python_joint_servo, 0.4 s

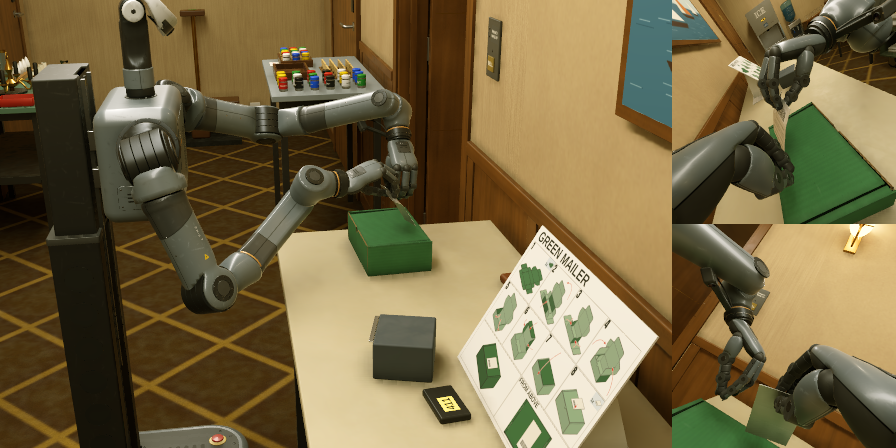R joints 16 15 -41 111 -30 -43 60, 600 27 980, 65 34 -68, 70 7 71, 0, tips 17 41 122, 24 54 124, 6 56 124, -13 51 121. L joints 57 39 -34 74 92 -85 -46, 641 126 935, -10 -2 -99, -13 99 -1, 0, tips 17 -43 123, 24 -54 124, 6 -51 125, -13 -51 121. Torso joints 619. Base. Camera 242 -1781 1605, 12 93 -36, 99 -14 -2
right.servo_j([0.271, 0.268, -0.710, 1.937, -0.529, -0.743, 1.050])
right.gripper.move(0.000)
right.move_thumb(0.017, 0.041, 0.122)
right.move_index(0.024, 0.054, 0.124)
right.move_middle(0.006, 0.056, 0.124)
right.move_ring(-0.013, 0.051, 0.121)
left.servo_j([0.998, 0.683, -0.601, 1.283, 1.614, -1.482, -0.799])
left.gripper.move(0.000)
left.move_thumb(0.017, -0.043, 0.123)
left.move_index(0.024, -0.054, 0.124)
left.move_middle(0.006, -0.051, 0.125)
left.move_ring(-0.013, -0.051, 0.121)
torso.move(0.619)
base.move(0.000, 0.000, 0.000)

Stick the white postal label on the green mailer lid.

right.servo_j([0.292, 0.223, -0.716, 1.867, -0.619, -0.735, 1.136])
right.move_thumb(0.017, 0.045, 0.120)
right.move_index(0.024, 0.051, 0.122)
right.move_middle(0.006, 0.054, 0.123)
left.servo_j([0.998, 0.684, -0.600, 1.283, 1.615, -1.483, -0.800])
left.move_thumb(0.018, -0.045, 0.122)
left.move_index(0.024, -0.053, 0.124)
left.move_middle(0.006, -0.050, 0.124)
